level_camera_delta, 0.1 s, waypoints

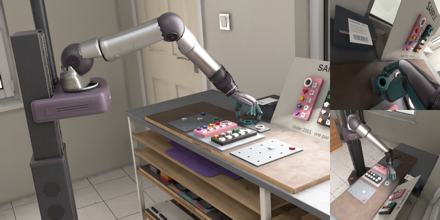R 278 600 1734, 0 100 0, 97 0 -24, 42, tips 15 18 125, 24 75 126, 6 76 125, -10 40 66, -21 39 59. Base. Camera 639, -3 29 96, 99 10 0

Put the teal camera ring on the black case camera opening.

R499501500500501500478t500506500i500493500m501493500r500500500l500500500 B500500500
